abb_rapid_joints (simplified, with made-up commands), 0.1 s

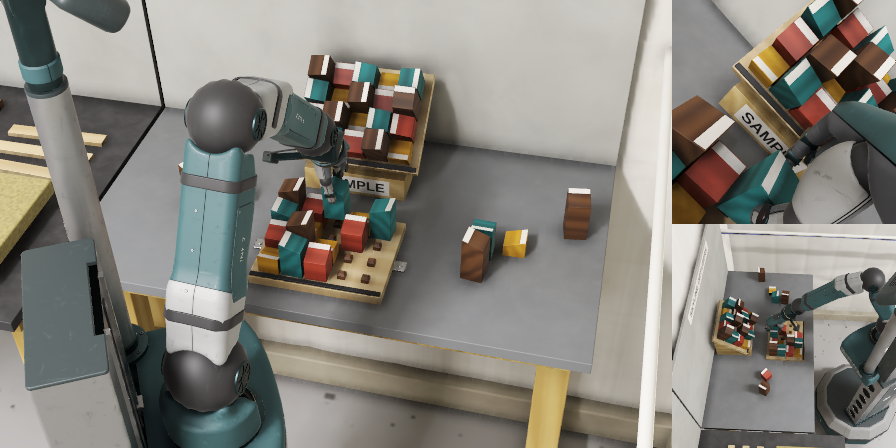R joints -56 20 114 8 -6, 353 463 110, 6 -3 -100, 48 88 1, 21, tips 16 22 124, 15 72 125, 6 44 64. Torso joints 590. Base. Camera 52 -913 1270, 16 73 -66, 97 -25 -4
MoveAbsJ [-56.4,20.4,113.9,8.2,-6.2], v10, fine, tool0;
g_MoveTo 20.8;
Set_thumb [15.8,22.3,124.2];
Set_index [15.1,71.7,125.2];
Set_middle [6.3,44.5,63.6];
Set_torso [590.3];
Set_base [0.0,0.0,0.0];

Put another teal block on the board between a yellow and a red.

MoveAbsJ [-56.4,22.2,114.4,5.8,-6.2], v100, fine, tool0;
g_MoveTo 5.9;
Set_thumb [17.2,37.6,121.1];
Set_index [17.0,56.9,122.0];
Set_middle [6.3,44.5,63.5];
